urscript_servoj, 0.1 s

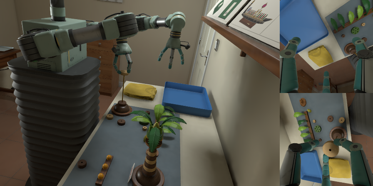R joints 109 -15 -93 103 -123 122 118, 343 109 277, 25 -24 -94, -67 66 -35, 47, tips 0 -30 146, 28 14 147, -29 14 147. L joints 103 36 -89 74 -126 125 -94, 582 255 319, 0 0 -100, 0 -100 0, 142, tips 0 82 147, 71 -41 147, -71 -41 147. Torso joints 430. Base. Camera 571 -909 648, -12 89 -43, 98 18 10
servoj([1.8958, -0.2535, -1.6161, 1.7923, -2.1496, 2.1253, 2.0626]) # right
rq_move(171) # right
set_thumb([0.000, -0.030, 0.146]) # right
set_index([0.028, 0.014, 0.147]) # right
set_middle([-0.029, 0.014, 0.147]) # right
servoj([1.7912, 0.6214, -1.5565, 1.3000, -2.2032, 2.1834, -1.6444]) # left
rq_move(0) # left
set_thumb([0.000, 0.082, 0.147]) # left
set_index([0.071, -0.041, 0.147]) # left
set_middle([-0.071, -0.041, 0.147]) # left
set_torso([0.430])
set_base([0.000, 0.000, 0.0000])

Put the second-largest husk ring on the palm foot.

servoj([1.8765, -0.2557, -1.6315, 1.7985, -2.1629, 2.1151, 2.0771]) # right
rq_move(198) # right
set_index([0.023, 0.013, 0.145]) # right
set_middle([-0.023, 0.013, 0.145]) # right
set_base([0.000, 0.000, -0.0002])
